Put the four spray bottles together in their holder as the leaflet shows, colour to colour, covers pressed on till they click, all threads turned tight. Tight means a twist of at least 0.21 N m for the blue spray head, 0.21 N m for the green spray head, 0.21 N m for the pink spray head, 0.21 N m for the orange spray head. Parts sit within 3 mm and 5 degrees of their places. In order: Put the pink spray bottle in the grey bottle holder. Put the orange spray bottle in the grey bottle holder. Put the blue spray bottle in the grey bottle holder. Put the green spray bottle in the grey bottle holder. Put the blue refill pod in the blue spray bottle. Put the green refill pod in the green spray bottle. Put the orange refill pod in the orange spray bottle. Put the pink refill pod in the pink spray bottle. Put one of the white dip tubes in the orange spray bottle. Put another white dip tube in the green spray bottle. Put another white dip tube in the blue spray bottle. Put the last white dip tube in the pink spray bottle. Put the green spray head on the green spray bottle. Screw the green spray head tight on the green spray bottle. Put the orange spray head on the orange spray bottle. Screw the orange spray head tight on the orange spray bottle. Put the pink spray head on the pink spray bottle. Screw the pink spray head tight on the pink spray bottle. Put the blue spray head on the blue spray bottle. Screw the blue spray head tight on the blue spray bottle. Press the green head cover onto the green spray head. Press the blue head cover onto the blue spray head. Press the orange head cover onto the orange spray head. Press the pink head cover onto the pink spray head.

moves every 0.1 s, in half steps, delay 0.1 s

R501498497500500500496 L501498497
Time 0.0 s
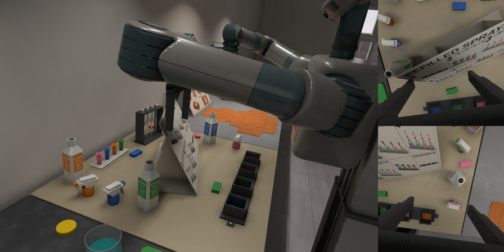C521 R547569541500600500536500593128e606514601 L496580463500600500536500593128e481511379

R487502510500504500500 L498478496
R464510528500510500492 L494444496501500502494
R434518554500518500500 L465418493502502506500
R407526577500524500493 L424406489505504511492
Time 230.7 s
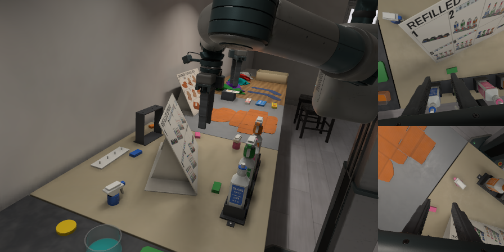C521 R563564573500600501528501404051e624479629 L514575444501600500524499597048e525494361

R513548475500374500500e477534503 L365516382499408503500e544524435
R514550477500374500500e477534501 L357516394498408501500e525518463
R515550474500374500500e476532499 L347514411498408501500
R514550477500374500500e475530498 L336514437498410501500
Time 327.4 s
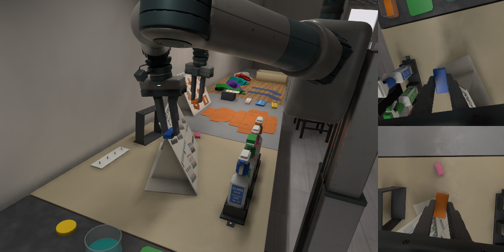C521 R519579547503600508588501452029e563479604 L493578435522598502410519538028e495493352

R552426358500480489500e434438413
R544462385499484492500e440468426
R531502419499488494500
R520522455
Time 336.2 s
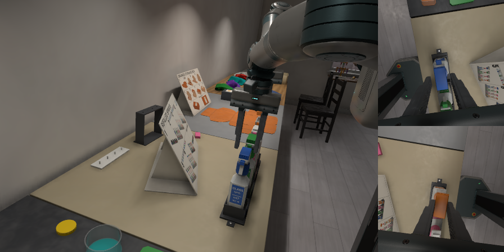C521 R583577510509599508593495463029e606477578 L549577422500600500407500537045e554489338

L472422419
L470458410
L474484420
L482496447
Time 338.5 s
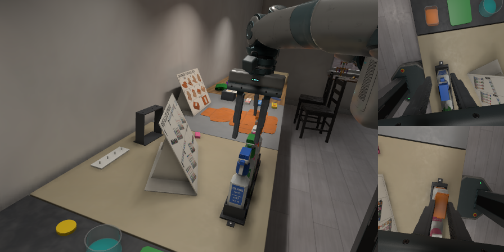C521 R583581510509599508593495463029e605480578 L543565406500600500407500536045e566491324

R513504505498500505500
R513504505498500512500
R511504506498500520500
R508504503497500528500
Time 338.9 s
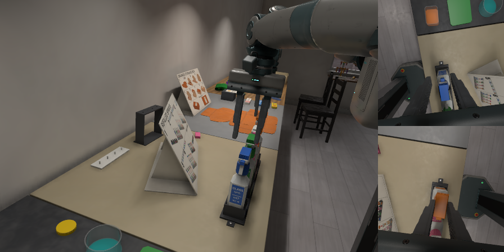C521 R584582511504600508593499463029e606480579 L543565406500600500407500536045e566491324

R505504502496498530500
R502504499496498526500e513504516
R501504497497498519500
R501504497
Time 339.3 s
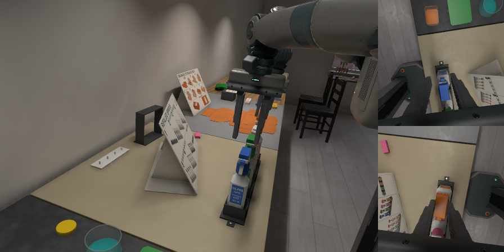C521 R585583511489599506592512463029e609480582 L543565406500600500407500536045e566491324

R501502497498500505500
R502500499
hold
hold
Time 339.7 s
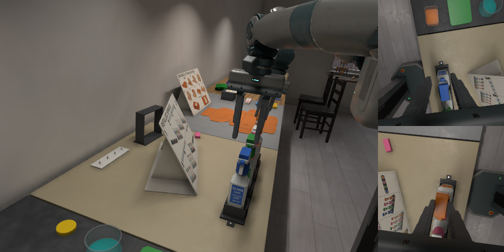C521 R584583510487599505592514463029e609481583 L543565406500600500407500536045e566491324

hold
hold
hold
R503506501
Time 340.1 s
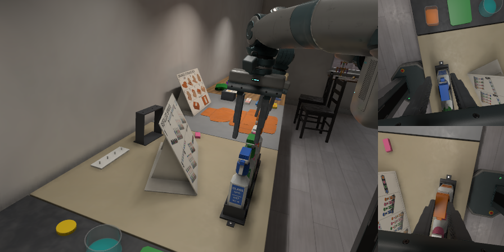C521 R584583510487599505592514463029e609481583 L543565406500600500407500536045e566491324

R503512503
R503516503
R503518503
R503524503500500500500 L503498501
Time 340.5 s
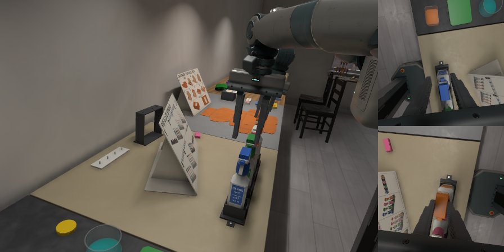C521 R584584510487599505592514463029e608482583 L543565405500600500407500536045e565491324

R503526501
R504528500
R503526503e494512496
R503514503e499504498
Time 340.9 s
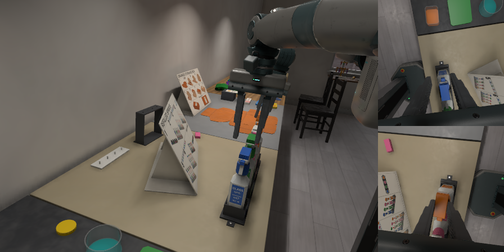C521 R584584510486599506592515464029e608482582 L543565405500600500407500536045e565491324

R503502503
R503500503
hold
hold
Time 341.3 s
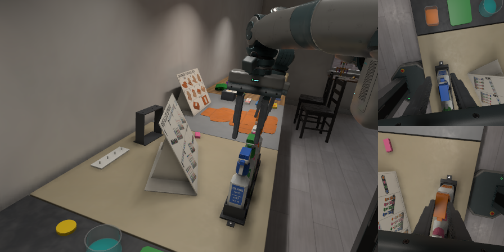C521 R584584510487599505592514463029e609481582 L543565406500600500407500536045e565491324

hold
hold
R504500500
R504500500500500500516
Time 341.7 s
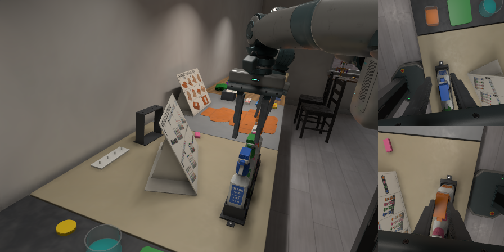C521 R584584510487599505592514463029e609481582 L543565405500600500407500536045e566491324

hold
hold
hold
R503494501
R503468501
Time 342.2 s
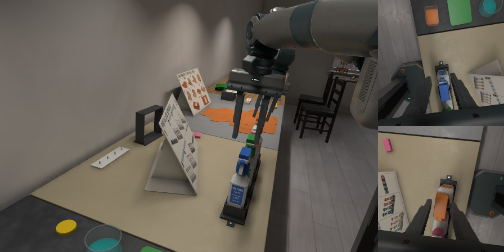C521 R584584510487599505592514463045e608481582 L543565406500600500407500536045e566491324

R500436504
R486404519499498498500
R471392539499494498500e563436530
R444424568498490496500e564468542
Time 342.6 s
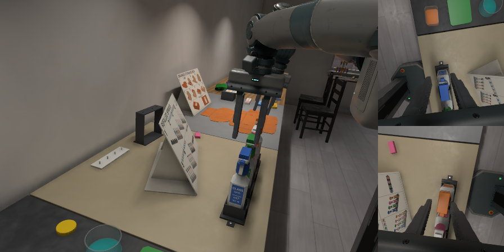C521 R582573512487599505592514464045e614473584 L543565405500600500407500536045e566491324

R424474591498486494503e552508550
R411528608497484493500e534548549
R405562615498482494500e518568542
R405580615499482494500e505574533
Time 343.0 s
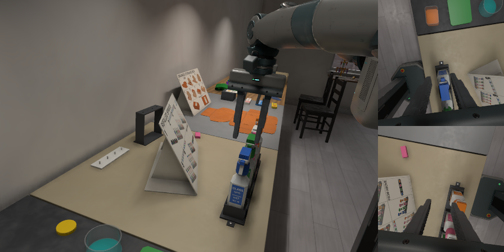C521 R570572527490600502595510471048e621477592 L543565406500600500407500536045e566491324

R407586614500482496500e498576525
R411590612500484496500e486578513
R410594610500484496500e481576506
R411598608500484496500
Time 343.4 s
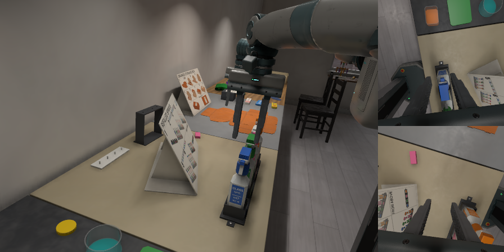C521 R555585544494600501598506480048e620488595 L543565406500600500407500536045e566491323

R411602608500484496500
R412606605501484497500
R415608602501484497500
R417610601501484497500
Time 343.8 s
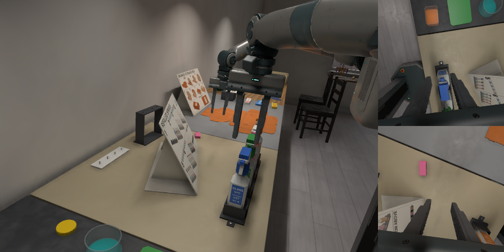C521 R541601560497600500599503488048e615501593 L543565406500600500407500536045e566491323

R418612598501484497503
R424614591501486497500
R431614582501486497500
R451606558
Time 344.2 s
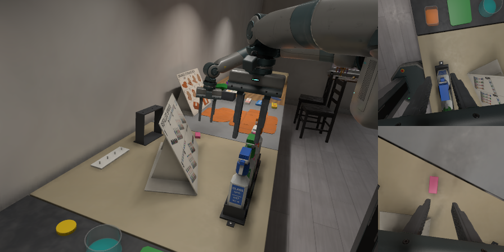C521 R529618574500600499600500496051e607516586 L543565406500600500407500536045e566491323

R472592536
R487562516
hold
hold
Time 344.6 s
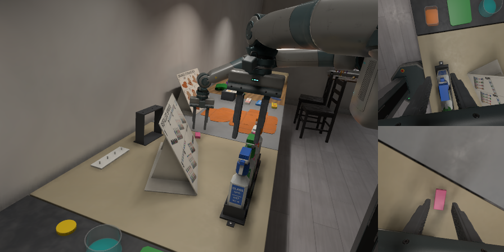C521 R525630579500600499600500498051e603527580 L543565406500600500407500536045e566491323

hold
hold
R502500499
R502502499
R502518499
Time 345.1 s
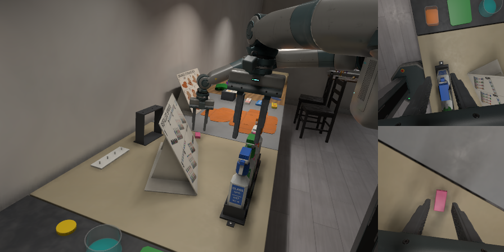C521 R525630579500600500600500498051e603527580 L543565406500600500407500536045e566491323

R502536499
R503548501
R503550501
R501536502
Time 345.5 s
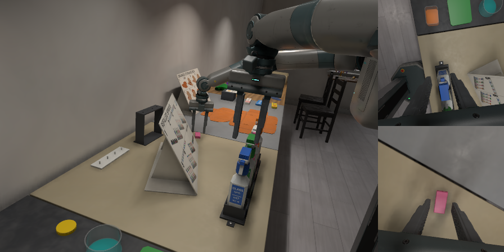C521 R525636579500600500600500498051e602532577 L543565406500600500407500536045e566491323

hold
hold
hold
hold
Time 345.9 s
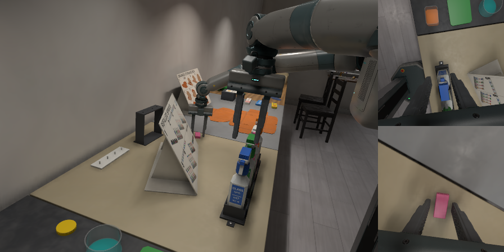C521 R524639579500600500600500498051e601534576 L543565406500600500407500536045e566491323

R504498500500502500460
R504498500500502500460
R504498500500502500460
R504498500500500500490
R503498501500500500490
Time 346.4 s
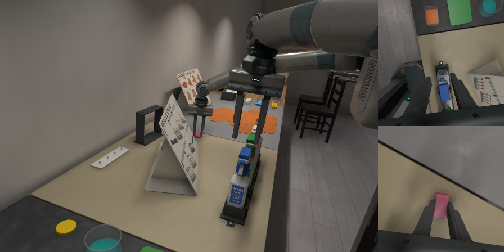C521 R524639579500600500600500498028e601534576 L543565406500600500407500536045e566491323

R503498501500500500490
hold
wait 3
R506466498
R509434490e505446522
